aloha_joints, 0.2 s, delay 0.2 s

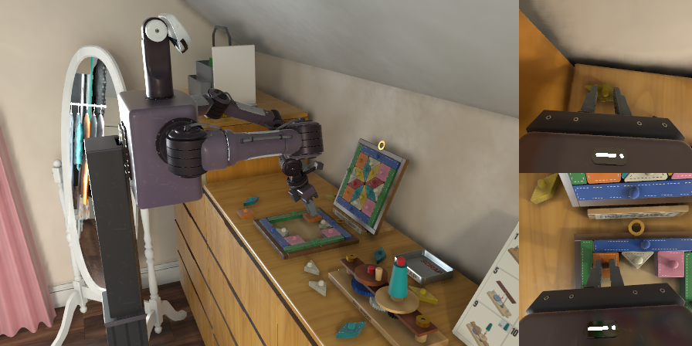R joints 89 2 -108 79 -64 -21 -17, 551 65 1073, 42 4 -91, 7 -100 -1, 13. L joints 86 40 -123 37 -30 18 -71, 728 492 1065, 52 3 -85, 4 -100 -1, 29. Torso joints 934. Base. Camera -130 -1228 1759, 33 88 -35, 93 -36 -2
[1.500, 0.698, -2.150, 0.645, -0.532, 0.317, -1.239, 0.26, 1.561, 0.031, -1.886, 1.379, -1.120, -0.370, -0.303, 0.12, 0.934, 0.000, 0.000, 0.000]

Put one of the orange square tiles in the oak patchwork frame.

[1.486, 0.689, -2.148, 0.629, -0.522, 0.320, -1.237, 0.26, 1.552, 0.021, -1.892, 1.361, -1.110, -0.372, -0.311, 0.00, 0.934, 0.000, 0.000, 0.000]
